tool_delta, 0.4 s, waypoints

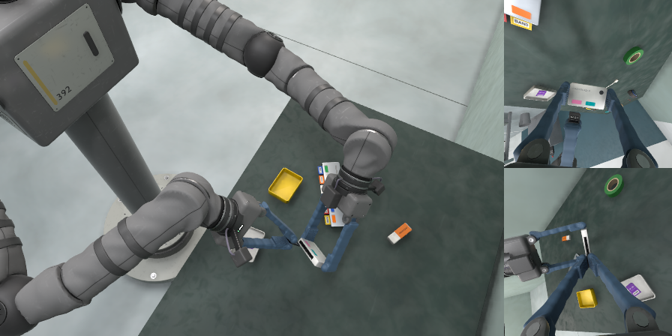R 59 752 240, 72 69 -5, -58 57 -59, 1. L 127 788 227, -32 75 -57, 38 -45 -81, 75. Camera 897, -2 88 48, 100 2 0

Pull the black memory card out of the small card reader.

R482500497501491500499 L504496503505506510488
